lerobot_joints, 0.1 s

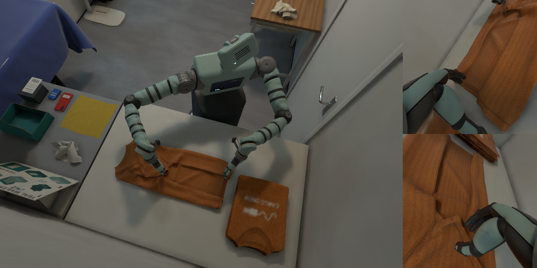R joints 17 87 1 97 116 -81 9, 482 -473 61, -18 -8 -98, 89 41 -20, 32, tips 13 17 104, 18 62 105, 3 61 105. L joints 88 23 -56 80 83 -78 41, 581 -97 72, 1 0 -100, -62 78 0, 81, tips 12 22 96, 18 -101 97, 3 -102 98. Torso joints 152. Base. Camera 896 -350 1315, -40 11 -91, 24 97 1
{"right_j1.pos": 16.9, "right_j2.pos": 87.3, "right_j3.pos": 1.2, "right_j4.pos": 96.8, "right_j5.pos": 116.4, "right_j6.pos": -81.0, "right_j7.pos": 9.0, "right_grip.pos": 40, "right_thumb_x.pos": 12.8, "right_thumb_y.pos": 16.8, "right_thumb_z.pos": 104.4, "right_index_x.pos": 17.6, "right_index_y.pos": 61.8, "right_index_z.pos": 105.3, "right_middle_x.pos": 3.4, "right_middle_y.pos": 61.4, "right_middle_z.pos": 104.9, "left_j1.pos": 87.5, "left_j2.pos": 23.5, "left_j3.pos": -55.7, "left_j4.pos": 80.2, "left_j5.pos": 82.7, "left_j6.pos": -78.4, "left_j7.pos": 41.4, "left_grip.pos": 100, "left_thumb_x.pos": 12.4, "left_thumb_y.pos": 22.4, "left_thumb_z.pos": 95.9, "left_index_x.pos": 17.6, "left_index_y.pos": -101.1, "left_index_z.pos": 96.9, "left_middle_x.pos": 3.0, "left_middle_y.pos": -101.5, "left_middle_z.pos": 97.9, "t1.pos": 152.4, "forward.pos": 0.0, "left.pos": 0.0, "turn_left.pos": 0.0}

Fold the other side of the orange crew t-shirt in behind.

{"right_j1.pos": 24.4, "right_j2.pos": 86.0, "right_j3.pos": -4.3, "right_j4.pos": 98.4, "right_j5.pos": 111.1, "right_j6.pos": -79.1, "right_j7.pos": 16.9, "right_grip.pos": 41, "right_thumb_x.pos": 12.4, "right_thumb_y.pos": 16.9, "right_thumb_z.pos": 104.4, "right_index_x.pos": 17.3, "right_index_y.pos": 62.3, "right_index_z.pos": 105.4, "right_middle_x.pos": 3.4, "right_middle_y.pos": 61.9, "right_middle_z.pos": 104.8, "left_j1.pos": 87.5, "left_j2.pos": 23.5, "left_j3.pos": -55.7, "left_j4.pos": 80.2, "left_j5.pos": 82.7, "left_j6.pos": -78.4, "left_j7.pos": 41.4, "left_grip.pos": 100, "left_thumb_x.pos": 12.8, "left_thumb_y.pos": 22.4, "left_thumb_z.pos": 95.8, "left_index_x.pos": 17.6, "left_index_y.pos": -101.2, "left_index_z.pos": 96.8, "left_middle_x.pos": 3.1, "left_middle_y.pos": -101.5, "left_middle_z.pos": 97.9, "t1.pos": 152.4, "forward.pos": 0.1, "left.pos": 0.0, "turn_left.pos": 0.0}
